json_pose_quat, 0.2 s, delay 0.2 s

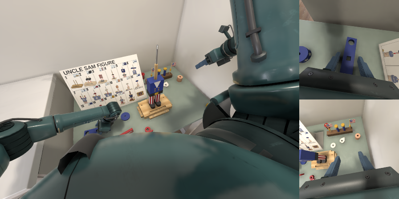R 369 -498 283, 57 -1 -82, 0 -100 1, 56. L 432 122 16, 14 63 -76, 97 -23 0, 54. Base. Head -29 52. Camera 96 -36 574, 54 -30 -78, -48 -88 0
{"right": {"position": [0.369, -0.498, 0.283], "rotation": [0.005, 0.955, 0.002, 0.296], "gripper": 0.056}, "left": {"position": [0.432, 0.122, 0.016], "rotation": [0.215, -0.736, -0.583, -0.269], "gripper": 0.054}, "base": [0.000, 0.000, 0.000], "head": [-0.500, 0.901]}

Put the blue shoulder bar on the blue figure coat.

{"left": {"rotation": [0.215, -0.735, -0.585, -0.266], "gripper": 0.004}}
